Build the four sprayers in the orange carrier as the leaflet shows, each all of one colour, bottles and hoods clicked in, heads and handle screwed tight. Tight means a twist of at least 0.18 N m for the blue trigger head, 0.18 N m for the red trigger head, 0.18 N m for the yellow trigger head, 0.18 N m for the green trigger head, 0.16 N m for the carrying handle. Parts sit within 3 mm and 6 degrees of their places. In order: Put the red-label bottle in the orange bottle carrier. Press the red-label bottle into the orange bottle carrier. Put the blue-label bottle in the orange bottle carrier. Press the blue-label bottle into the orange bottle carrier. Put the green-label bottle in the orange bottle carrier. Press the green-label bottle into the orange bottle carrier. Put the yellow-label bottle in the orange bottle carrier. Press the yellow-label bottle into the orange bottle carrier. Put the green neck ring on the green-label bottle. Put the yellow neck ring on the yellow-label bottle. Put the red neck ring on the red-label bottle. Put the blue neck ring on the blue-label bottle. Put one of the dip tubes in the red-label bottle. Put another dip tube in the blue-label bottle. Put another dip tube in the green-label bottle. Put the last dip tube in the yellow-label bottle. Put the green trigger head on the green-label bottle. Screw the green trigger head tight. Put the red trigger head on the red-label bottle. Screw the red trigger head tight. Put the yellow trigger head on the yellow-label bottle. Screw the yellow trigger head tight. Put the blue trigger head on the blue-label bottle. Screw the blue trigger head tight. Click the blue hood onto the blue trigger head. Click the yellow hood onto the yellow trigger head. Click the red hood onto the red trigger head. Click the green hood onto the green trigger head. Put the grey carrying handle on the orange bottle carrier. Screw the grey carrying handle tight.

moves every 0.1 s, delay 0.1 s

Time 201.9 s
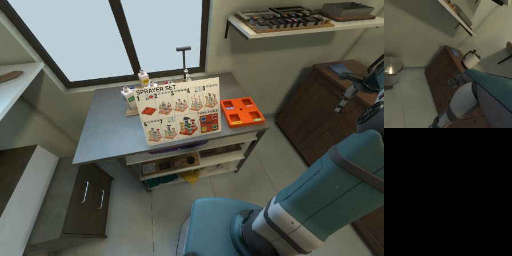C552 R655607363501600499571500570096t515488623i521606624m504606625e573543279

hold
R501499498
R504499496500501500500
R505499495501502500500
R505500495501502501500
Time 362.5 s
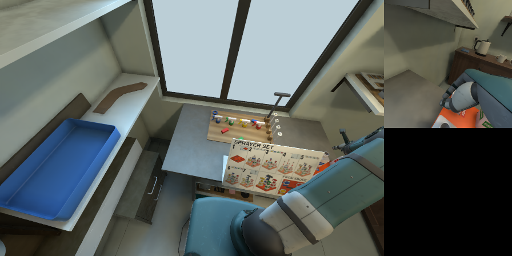C552 R691672345502587549600501494000t515540624i516555626m507544574e604568286

R482498512498495500500t500505499i501493498
R470497520497492500500t500510497i501489496m500500497
R461497527496489500500t501511496
R455496531496488500500t501505499i501496499m500500497
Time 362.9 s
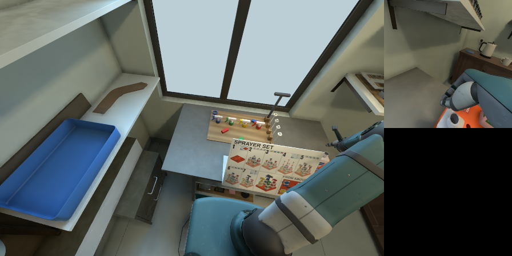C552 R682671351498589546600501502000t515542625i517552626m507544572e601566288

R453496532496487500500t501504499m500500497
R452496533495486500500m500500497
R452496533495486500500i500496499
R452496533496486500500m499500500
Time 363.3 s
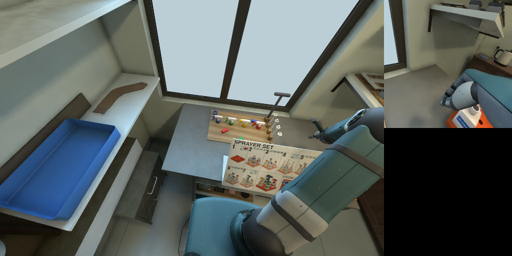C552 R663669364491592539598501522000t515541625i517552626m507544568e593561292

R452497534496486500500m500500501
R451498534496486500500t500504498i501497499
R451498533496486500500
R451498533496485499500
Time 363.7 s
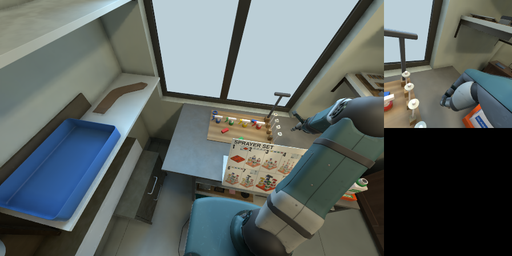C552 R643668377484594531591502541000t515541625i517552626m507544569e585559297

R452498533496485499500t500504498
R456499530496487499500t500503499i500499500m500500501
R462499526497489500500t500504499m500500502
R472499519498492500500t500506498i500498499
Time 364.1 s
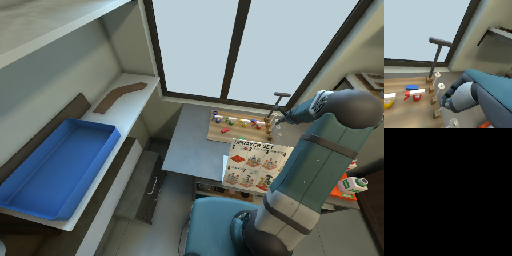C552 R624668389481596521581504558000t515540624i517551626m507544570e578559302

R481500512499495500500m500500499
R483500511499495500500t501505498
R479500514499494499500t500503499i500501500m500500499
R470502520498491499500m500500501
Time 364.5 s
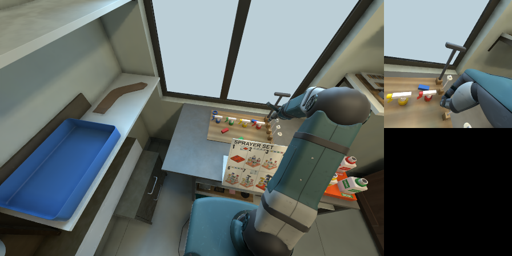C552 R616668394479596517576505565000t514539624i517550625m507544569e575559305

R460504527497488499500m500500502
R454506531496486498500
R452509531496486498500
R451511531497486498500m500500501
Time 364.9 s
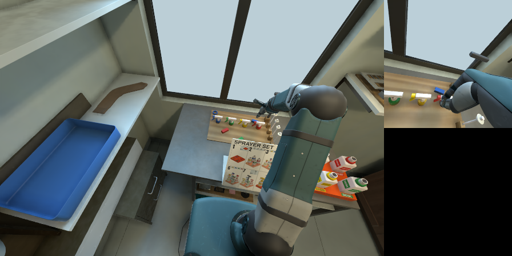C552 R599670405479597509563506577000t514539624i517550625m507544571e570562310

R452513531497486498500t500503499i500502500
R452516531497487498500
R453518530497487498500
R454520529498487498500i500502500
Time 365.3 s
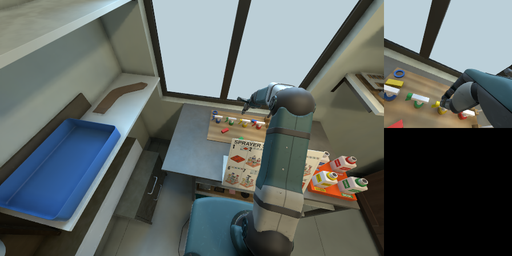C552 R580676417481598500547509588000t514539624i517550625m507544572e563570319

R454522529498488498500
R454523529498488498500
R455523529498488498500
R456523528498489498500
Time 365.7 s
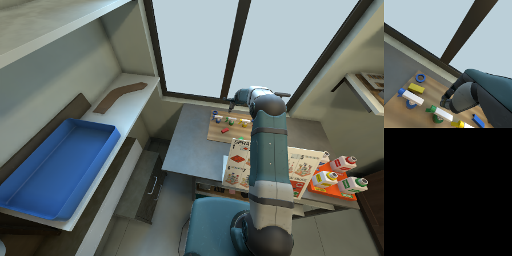C552 R561685429485599493530512595000t514539624i517550625m507544572e556583328

R459523526498490498500i500502500
R467522520499492499500
R479520513500495499500
R490513506
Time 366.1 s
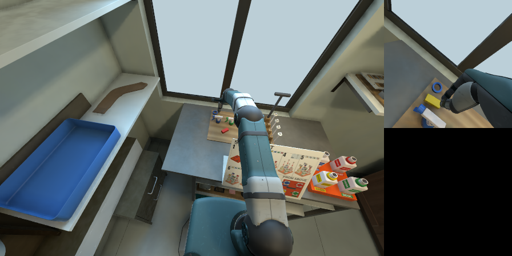C552 R547695439489599488518514597000t514539624i518550625m507544572e549601335

R496505502
Ri500502500
hold
R500500500500500500500
hold
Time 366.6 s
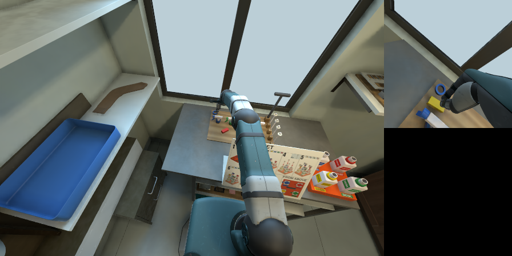C552 R545697440489599488517514598000t514539624i518550625m507544572e547606336

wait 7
R500509500
R500517500
R500522500
R500520500
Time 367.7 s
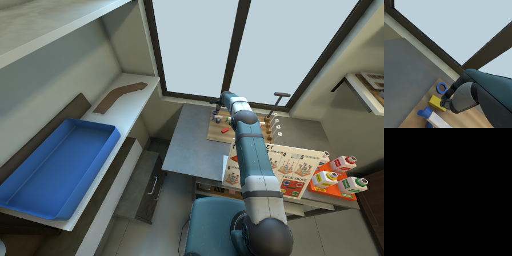C552 R545701440489599488517514598000t514539624i518550625m507544572e547609337

R500516500
R501511500
R509506499500501500500
R519502498500503500500t500503498
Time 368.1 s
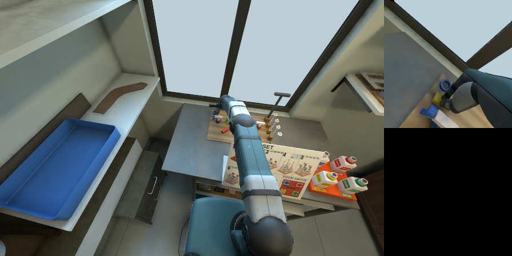C552 R545708440489599488517514598000t514539624i518550625m507544572e547615337

R525502498500504500500
R527502497500504500500
R528502496500504500500t500505498i500502500m500500498
R528502495500504500500
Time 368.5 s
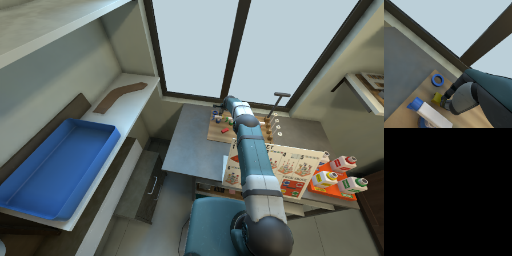C552 R553708439488599489521513597000t514538624i518549625m507544572e551614337

R529502496500504500500m500500497
R528502495499504500500t500504499
R529502494499504500500
R528502494500504500500i500503500
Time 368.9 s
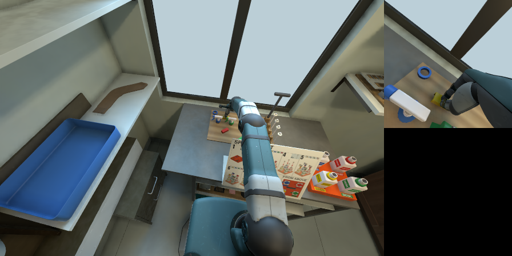C552 R564708438488599490527513595000t514538623i518549625m507544569e556613337

R528502494500504500500
R528502493499504500500
R529502492499504500500
R528502492500504500500
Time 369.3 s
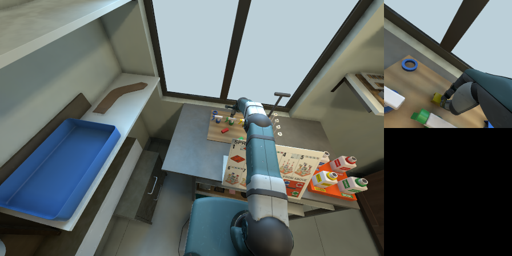C552 R575708436487599490532513594000t514538624i518549625m507544568e561611336

R525502493500504500500i500504500
R521502494500503500500t500504498i500504500
R514502496i500504500
R507502498499501500500i500504500
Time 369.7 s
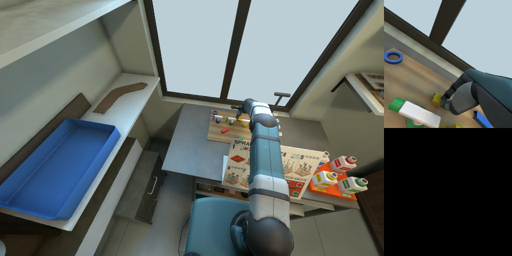C552 R585708433487599491537513592000t514538623i518549625m507544568e566610335

Ri500504500
R501502499i500504500
Rt500503499i500504500
R501500499i500504500
R501491499i500504500
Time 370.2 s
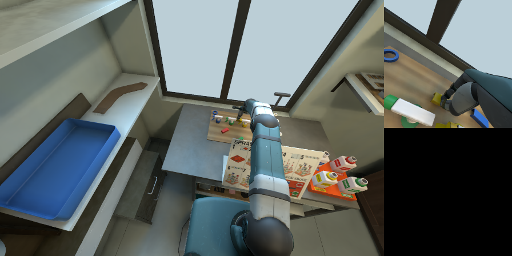C552 R586708433487599491538514591000t514538623i519549625m507544568e566611334

R500481499i500503500
R500474500i500503500
R500476500i500503500
R500486500i500503500
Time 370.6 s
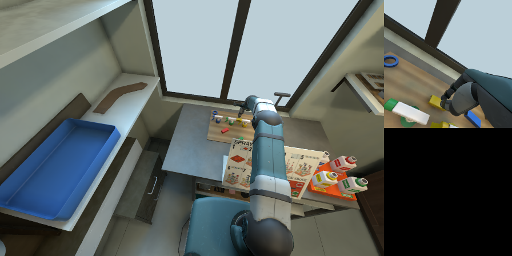C552 R587700433487599491538514591000t514538623i519550625m507544568e566605334

Rt501504499i500503500
Ri500503500
Ri500502500
R499499500t500503499
R494496502502501501500
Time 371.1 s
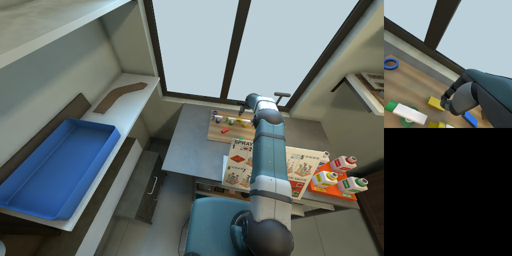C552 R587698432487599490538514591000t514539623i519550625m507544568e566603333

R488493506504503502500
R477491511507506504500
R468490514509508506500
R467493514509507507500
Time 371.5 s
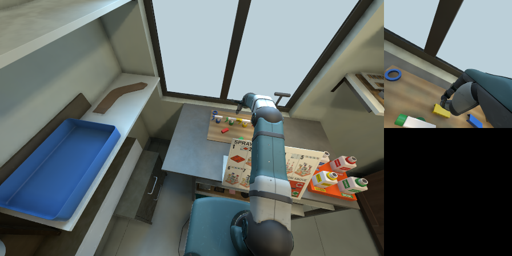C552 R579695436482598499543509590000t514539623i519550625m507544568e564600333

R472496512507506506500i500503500
R480499508505504505500t500495501i499510502m500500501
R485500506504503504500t500480501i499525503m500500504
R482501508505504505500t500472501i498531502m499500505
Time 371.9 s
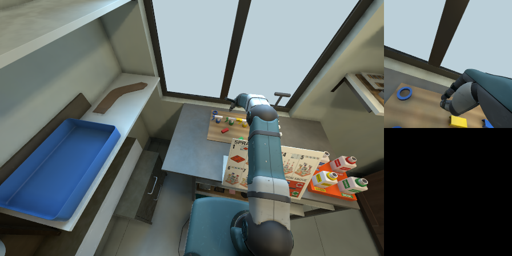C552 R569693441475596509550504587000t514536623i518553626m507544569e559598333

R475502511507505506500i497527500m499500504
R469504514509506508500t501489500i498518498m500500502
R467504514509507509500
R473505511507505508500t501500500i499505498
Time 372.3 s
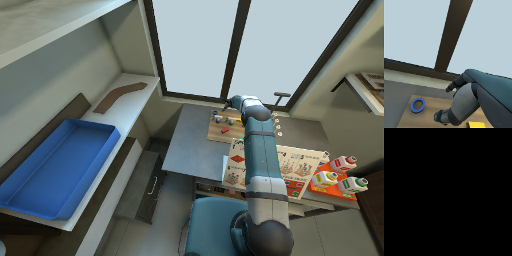C552 R558694446467592521556501583037t515511624i516582628m506544574e555600335

R481505508505503506500t500501500i499499498
R486505507504503505500i500497499
R486506507504503505500t500501500i500497499
R485511506504502505500t500501500
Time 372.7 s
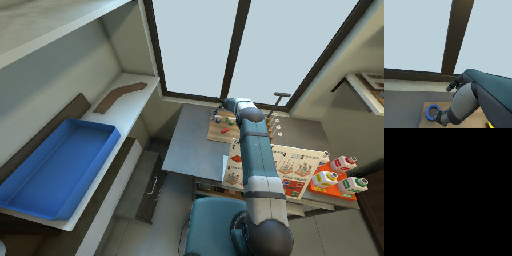C552 R549696450460587530561500580037t515512624i515582626m506544574e551603336

R487514505503502504500
R493510503502501502500
Rt500501500i500499500
hold
